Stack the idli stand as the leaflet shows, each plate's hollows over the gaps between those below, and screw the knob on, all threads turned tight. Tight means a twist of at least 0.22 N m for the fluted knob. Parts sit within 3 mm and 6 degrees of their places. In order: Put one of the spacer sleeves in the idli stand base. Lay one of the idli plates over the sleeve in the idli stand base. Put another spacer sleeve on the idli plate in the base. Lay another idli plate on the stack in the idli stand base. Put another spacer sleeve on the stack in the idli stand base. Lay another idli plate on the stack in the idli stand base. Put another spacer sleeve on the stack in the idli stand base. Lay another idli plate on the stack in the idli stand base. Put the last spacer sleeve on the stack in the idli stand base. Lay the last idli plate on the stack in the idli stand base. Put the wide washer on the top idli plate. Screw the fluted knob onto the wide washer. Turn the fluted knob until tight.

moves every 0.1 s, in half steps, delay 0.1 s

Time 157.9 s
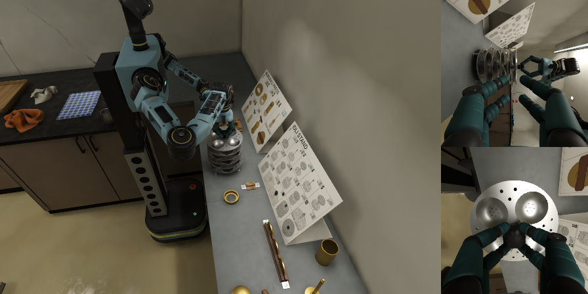C544 R501686466500600499600500493011t519486629i519514630m481512629r481487630e467638399 L488693528532505405500400495015t519515631i519484631m481484631r481515631e411666623

R497502502502638499500
R497502502500640500500
R497502502500640500500
R497502502500638500500
R497502502500638500500
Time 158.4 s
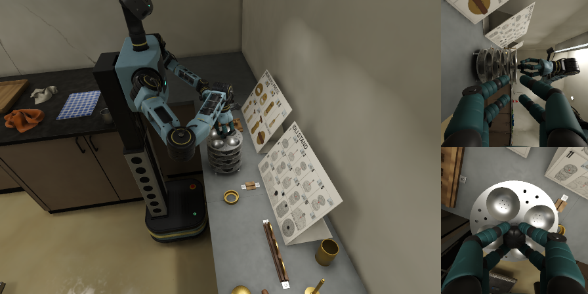C544 R501686466500600500545500411011t519486629i519514630m481512629r481487630e466638399 L487693528532505405500400495015t519515631i519484631m481484631r481515631e411666623

R498502501500610500500
R498502501500566500500
hold
hold
hold
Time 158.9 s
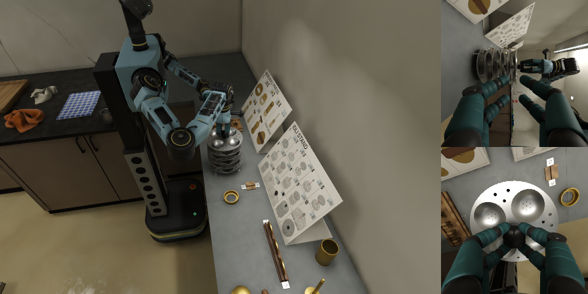C544 R501686466499600500487500401011t519486629i519514630m481512629r481487630e466640399 L487693528532505405500400495015t519515631i519484631m481484631r481515631e411666623

R498500501500500500500
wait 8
Rt499508497i500487495m500489496r500512495
Rt500502499i500497499m500497499r500503499
Rt500498500i500501500m500501500r500498500
R497500500t500496500i500503500m500503500r500496500
Rt500493500i500507500m500507500r500492500
Rt499489501i500510500m500511501r500489501
Ri500511500m500513501r500490501
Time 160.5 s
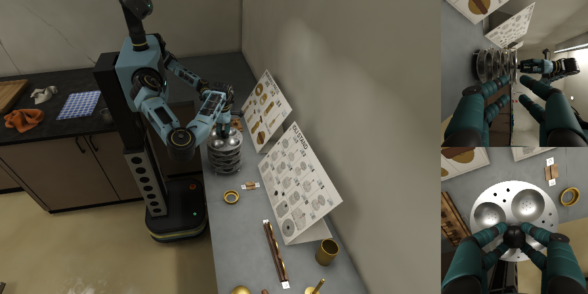C544 R501686466499600500487500401023t519480630i519519630m481518630r481481630e466640399 L488693528532505405500400495015t519515631i519484631m481484631r481515631e411666623

Rt499496501i500506501m500507501r500494501
R497498500500486500500i500502501
R498498501500444500500
R498498501500402500500i500499500
R498498501502374499500
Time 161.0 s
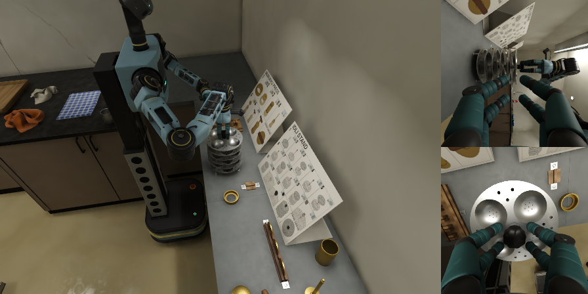C544 R501686467499600500504500400036t518474631i519527631m481527631r481474631e466640399 L487693528532505405500400495015t519515631i519484631m481484631r481515631e411666623

R497498500502364499500
R497498500500362500500
R497496500500362500500
R497498500500362500500
R497498500500362500500
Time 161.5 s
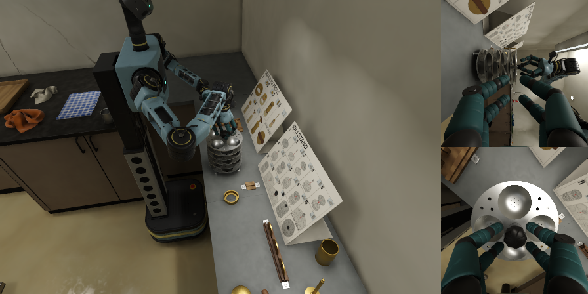C544 R501685467500600500587500450036t518474631i519526631m481527631r481474631e466639399 L487693528532505405500400495015t519515631i519484631m481484631r481515631e411666623

R497498500500362500500e503486498
R498498501500362500500
R498500501500362500500
R497500500500362500500
R499498498500362500500
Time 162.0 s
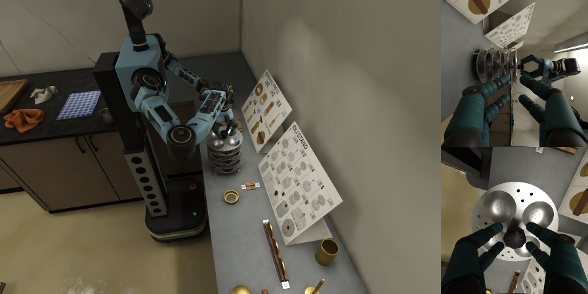C544 R501685467500600500588500548036t518474631i519526631m481527631r481474631e467637399 L487693528532505405500400495015t519515631i519484631m481484631r481515631e411666623

R497498500500362500500
R498500501500362500500
R498500501500362500500
R497500500500362500500
R497498500500362500500
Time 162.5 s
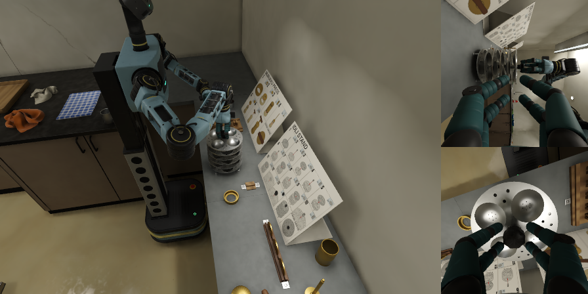C544 R501685467500600500504500600036t518474631i519526631m481527631r481474631e467636399 L487693528532505405500400495015t519515631i519484631m481484631r481515631e411666623

R497498500500362500500
R499498498500360500500
R499500498499362498500
R498500501499362498500e503488498
R498500501499362498500
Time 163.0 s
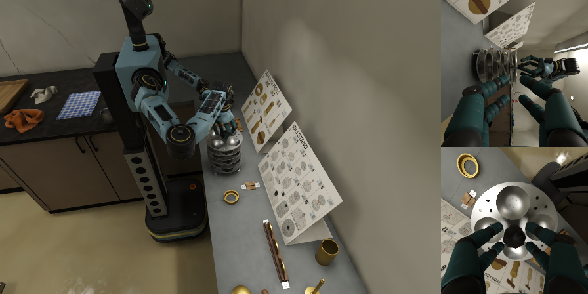C544 R501685466500600500416500554036t518474631i519526631m481527631r481474631e467636398 L487693528532505405500400495015t519515631i519484631m481484631r481515631e411666623

R497498500500362500500
R497498500500362500500
R497498500500362500500
R497500500500362500500
R497500500500374500500
